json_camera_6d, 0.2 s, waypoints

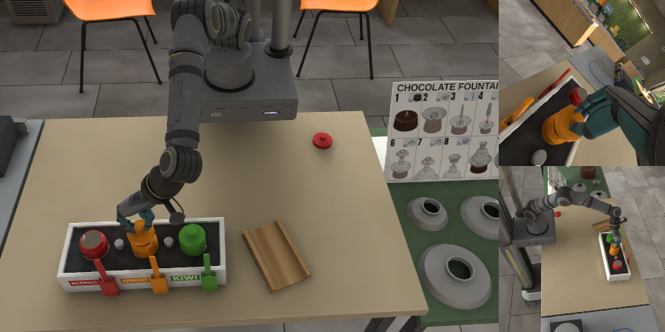R -235 131 941, -3 64 77, -100 3 -6, 14, tips 12 25 104, 18 52 105, 4 52 105. Base. Camera 962, 2 -64 -77
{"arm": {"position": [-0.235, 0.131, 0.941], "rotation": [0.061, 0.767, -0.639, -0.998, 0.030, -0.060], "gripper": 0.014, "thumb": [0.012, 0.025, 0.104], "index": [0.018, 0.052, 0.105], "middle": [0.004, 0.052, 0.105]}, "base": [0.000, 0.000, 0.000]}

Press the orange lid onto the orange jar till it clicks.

{"arm": {"position": [-0.236, 0.143, 0.957], "rotation": [0.066, 0.767, -0.638, -0.997, 0.033, -0.064], "gripper": 0.000, "thumb": [0.014, 0.040, 0.099], "index": [0.018, 0.042, 0.102], "middle": [0.004, 0.048, 0.104]}, "base": [0.000, 0.000, 0.000]}
